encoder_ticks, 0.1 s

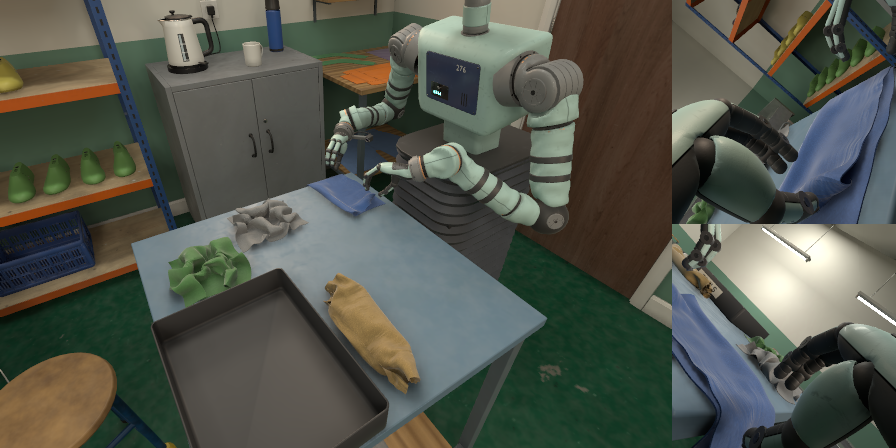R joints -12 30 -9 134 59 -33 -17, 387 -158 33, 53 39 -76, 61 45 65, 44, tips 13 11 104, 18 68 105, 4 68 105. L joints 7 24 -31 138 34 -64 21, 377 37 45, 36 -32 -87, -63 60 -49, 27, tips 13 -19 105, 18 -59 105, 4 -59 105. Torso joints 202. Base. Camera 912 711 576, -42 -68 -60, -85 53 -1
1910,2386,1941,3575,2720,1669,1853,44,13,11,104,18,68,105,4,68,105,2128,2317,1696,3620,2430,1316,2290,27,13,-19,105,18,-59,105,4,-59,105,202,0,0,2048

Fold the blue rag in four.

1906,2394,1943,3575,2725,1675,1849,44,13,11,104,18,68,105,4,67,105,2155,2333,1699,3620,2480,1282,2303,28,13,-19,104,17,-60,105,4,-59,105,202,0,0,2048
